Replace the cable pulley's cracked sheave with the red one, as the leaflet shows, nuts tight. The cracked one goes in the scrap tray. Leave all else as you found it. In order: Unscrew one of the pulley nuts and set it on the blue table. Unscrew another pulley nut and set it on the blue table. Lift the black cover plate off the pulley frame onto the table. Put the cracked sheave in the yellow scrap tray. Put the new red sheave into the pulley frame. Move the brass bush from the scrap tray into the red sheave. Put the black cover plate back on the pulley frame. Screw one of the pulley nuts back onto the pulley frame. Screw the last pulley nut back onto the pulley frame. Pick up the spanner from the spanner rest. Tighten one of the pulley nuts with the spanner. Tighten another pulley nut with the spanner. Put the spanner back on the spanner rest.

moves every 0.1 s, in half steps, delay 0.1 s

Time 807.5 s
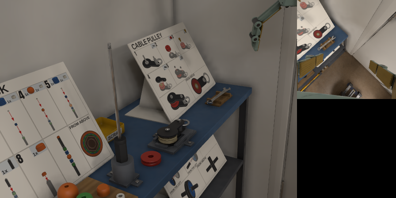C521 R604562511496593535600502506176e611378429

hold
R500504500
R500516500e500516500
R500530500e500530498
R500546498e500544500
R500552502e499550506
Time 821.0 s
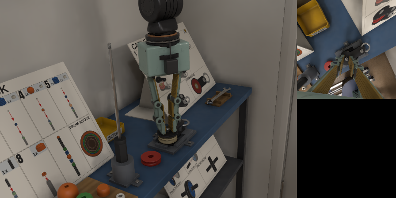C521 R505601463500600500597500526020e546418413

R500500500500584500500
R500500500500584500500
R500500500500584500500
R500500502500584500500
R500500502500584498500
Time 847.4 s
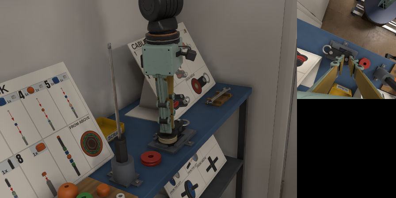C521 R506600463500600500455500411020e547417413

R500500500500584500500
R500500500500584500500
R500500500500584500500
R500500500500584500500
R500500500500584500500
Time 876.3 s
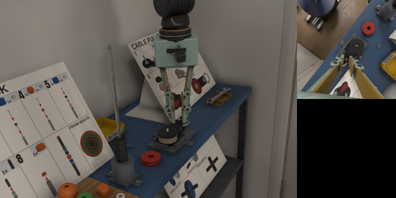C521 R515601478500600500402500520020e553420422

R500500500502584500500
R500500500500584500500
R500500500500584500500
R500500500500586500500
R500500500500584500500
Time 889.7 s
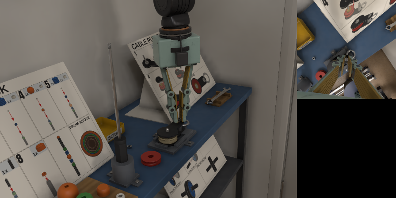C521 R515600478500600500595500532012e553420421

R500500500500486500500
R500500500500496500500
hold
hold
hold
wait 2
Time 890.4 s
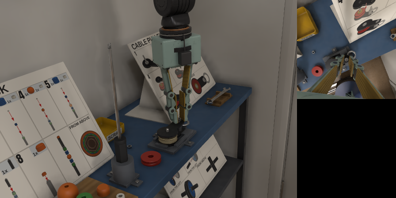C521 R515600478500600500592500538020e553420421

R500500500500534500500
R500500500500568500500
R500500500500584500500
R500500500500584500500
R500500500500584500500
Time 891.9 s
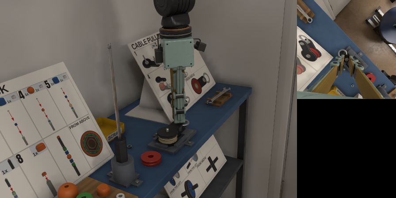C521 R515600478500600500499500400020e553420421

R500500500500584500500
R500500500500584500500
R500500500500584500500
R500500500500584500500
R500500500500584500500
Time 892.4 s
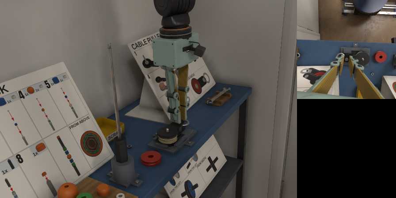C521 R515600478500600500425500434020e553420421

R500500500500584500500
R500500500500584500500
R500500500500584500500
R500500500500584500500
R500500500500582500500
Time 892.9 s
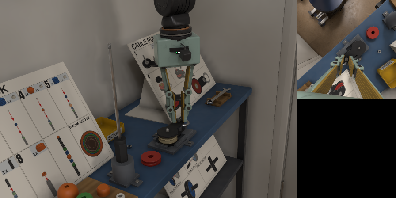C521 R515600478500600500400500504020e554420421

R500500500500582500500
R500500500500584500500
R500502500500584498500
R500500500500584498500
R498500500500584500500
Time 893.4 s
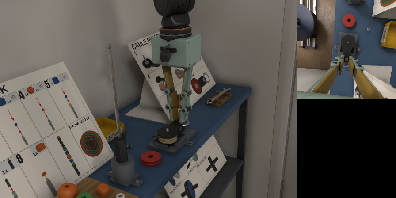C521 R515601478501600500429501571020e553420421

R500500500502584500500
R500500500502584500500
R500500500500584500500
R500498500500586500500
R500500500500570500480
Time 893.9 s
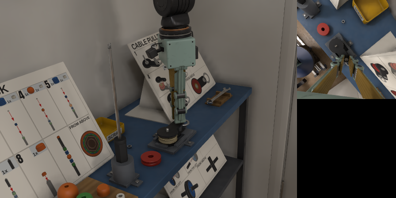C521 R515600478500600500498500600020e553420421

R500500500500540500500
R500500500500514500500
R500500500500504500500
hold
hold
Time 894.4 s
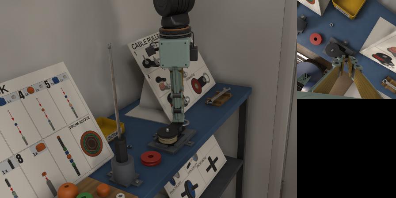C521 R515600478500600500517500599012e553420421

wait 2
R500500500500464500500
R500500500500430500500
R500500500500414500500
R500500500500414500500
R500500500500414500500
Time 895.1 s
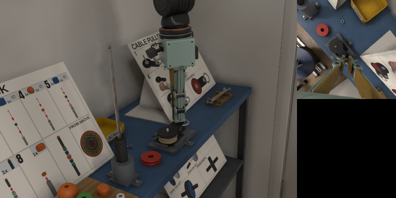C521 R515600478500600500470500595012e553420421

R500500500500412500500
R500500500500412500500
R500500500498414500500
R500500502498414500500
R500500502500414500500
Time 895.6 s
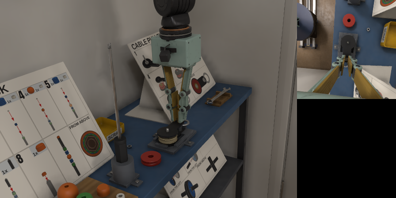C521 R515600478500600500412501547012e553420421

R500500500500414500500
R500500500500412500500
R500500500500412500500
R500500500500414500500
R500500500500414500500
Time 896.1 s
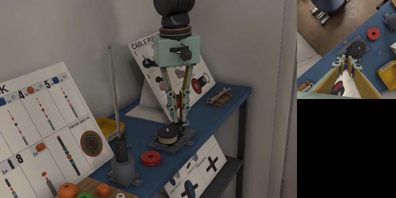C521 R515600478500600500405500470012e553420421

R500500502500414500500
R500500500500414500500
R498500500500414500500
R498500500500412500500
R500500500500412500500
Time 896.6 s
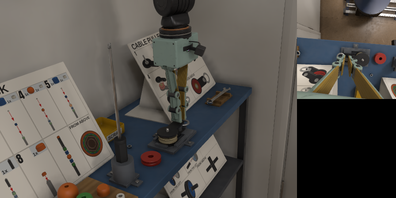C521 R515600478500600500453500412012e553419421

R500500500500414500500
R500500500500414500500
R498500500498412500500
R498500500498412500500
R500500500500414500500
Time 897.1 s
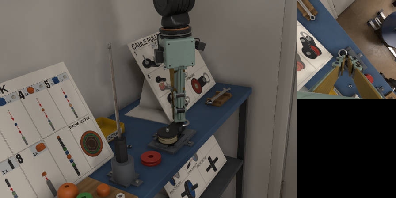C521 R515600478501600500529500404012e553420421

R500500500500414500500
R500500500500414500500
R500500500498414500500
R500498500500430500500
R500492500500462500500
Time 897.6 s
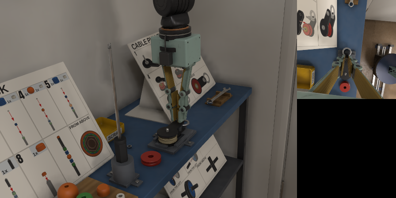C521 R515600478501600500587499452012e553419421

R500488500500488500500
hold
hold
hold
R506488511500504500500
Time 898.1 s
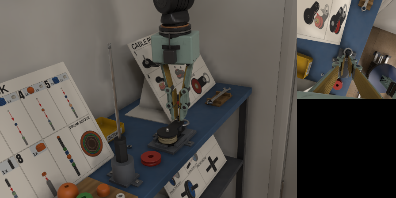C521 R515599478501600500592499461012e554419420

R516478527500510500500
R536480554500520502500
R550496572500528500500
R550520570500526500500
R535538552500520500500
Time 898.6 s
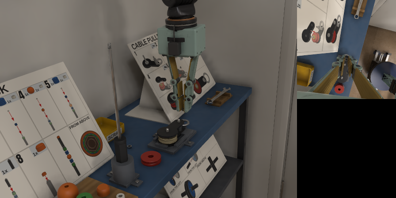C521 R521596487500600500586500449012e559419424

R518556527
R507562509504504499500
R500562500
R498554498504500499510
R498532498502500500508
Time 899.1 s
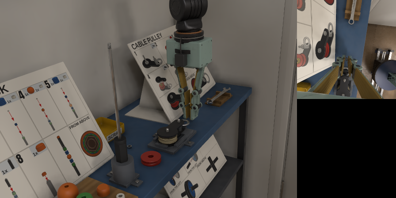C521 R526608494500600499581499441012e559429434

R500512498
hold
hold
hold
R500482500
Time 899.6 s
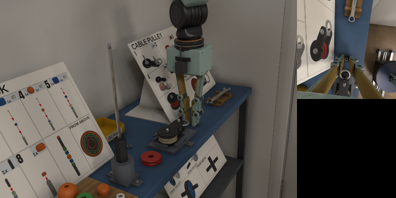C521 R526612494500600500581500441020e558431435

R500462500
R498442500
R496438497500500500504
R492438487
R482444473498498500513
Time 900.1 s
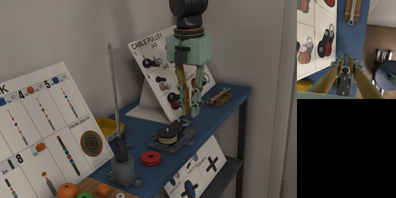C521 R526603494500600500581500441020e561424431

R462460446498496498500
R446474425498494498509
R442482415
R449488424500496500500
R465506446498496502500
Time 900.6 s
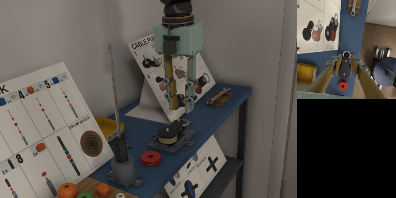C521 R515592478501600501583500444042e555414416

R482522473
R495520493
R498508498
hold
hold
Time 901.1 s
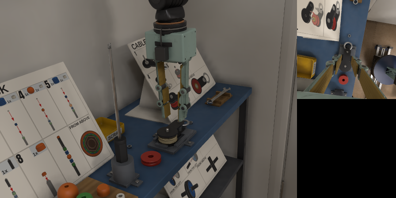C521 R512595472500600500584500445042e553415416

R502516500
R502532500
R500542500
R500532500
R500518500
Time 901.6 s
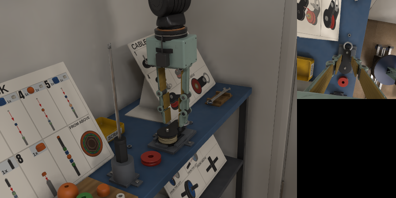C521 R512601472500600499584499445042e550420419

hold
hold
R500498500500500500460
R500500500500500500460
R500500500500500500460
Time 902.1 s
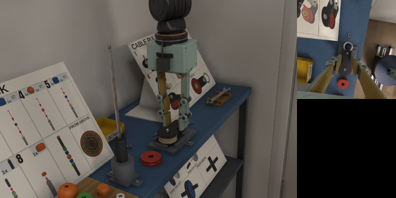C521 R512603472500600500584500445040e550420419

R500500500500500500466
hold
hold
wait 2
R500486500
R500472500
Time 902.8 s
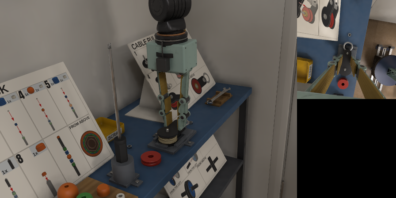C521 R512603472500600500584500445033e550420419

R498462500
R493464503
R478474511
R461484520
R434498535
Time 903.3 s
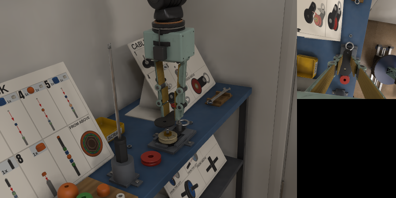C521 R509595474500600500584500445033e552416416

R415502544500502500500
R408508547
R417516542
R443530532
R467544517
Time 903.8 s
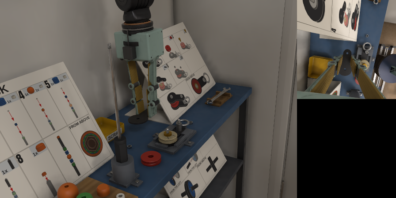C521 R489597484502600498583497445033e541427420

R487554506503502505500
R498556502
R502554500
R502546498502498502510
R500528498
